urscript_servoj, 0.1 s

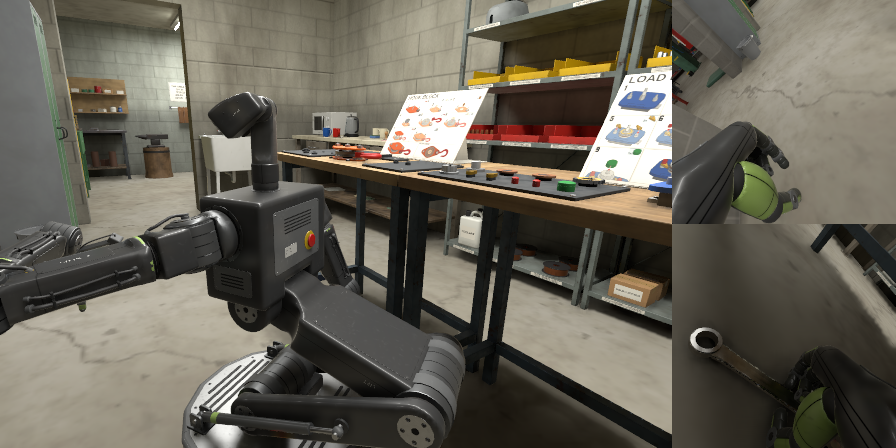R joints -22 10 16 30 -100 -19 166, -2 -465 -4, 0 0 -100, 21 -98 0, 13, tips 17 26 106, 17 66 108, 6 43 74, -10 40 66, -21 39 60. L joints 78 75 -79 128 70 -58 31, 417 240 563, 0 -1 -100, -89 45 0, 15, tips 15 -26 125, 15 -67 125, 7 -44 74, -10 -41 66, -21 -39 60. Torso joints 9. Base. Camera -512 712 996, 42 -87 -26, -90 -44 1
servoj([-0.3856, 0.1819, 0.2832, 0.5293, -1.7429, -0.3324, 2.8975]) # right
rq_move(219) # right
set_thumb([0.017, 0.026, 0.106]) # right
set_index([0.017, 0.066, 0.108]) # right
set_middle([0.006, 0.043, 0.074]) # right
set_ring([-0.010, 0.040, 0.066]) # right
set_little([-0.021, 0.039, 0.060]) # right
servoj([1.3669, 1.3161, -1.3797, 2.2381, 1.2179, -1.0184, 0.5370]) # left
rq_move(216) # left
set_thumb([0.015, -0.026, 0.125]) # left
set_index([0.015, -0.067, 0.125]) # left
set_middle([0.007, -0.044, 0.074]) # left
set_ring([-0.010, -0.041, 0.066]) # left
set_little([-0.021, -0.039, 0.060]) # left
set_torso([0.009])
set_base([0.000, 0.000, 0.0000])

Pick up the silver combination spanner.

servoj([-0.3853, 0.1820, 0.2826, 0.5281, -1.7430, -0.3321, 2.8977]) # right
rq_move(228) # right
set_thumb([0.017, 0.029, 0.106]) # right
set_index([0.018, 0.065, 0.108]) # right
set_middle([0.005, 0.044, 0.074]) # right
set_ring([-0.010, 0.040, 0.067]) # right
set_thumb([0.016, -0.026, 0.125]) # left
set_index([0.015, -0.068, 0.125]) # left
set_base([0.000, 0.000, 0.0002])
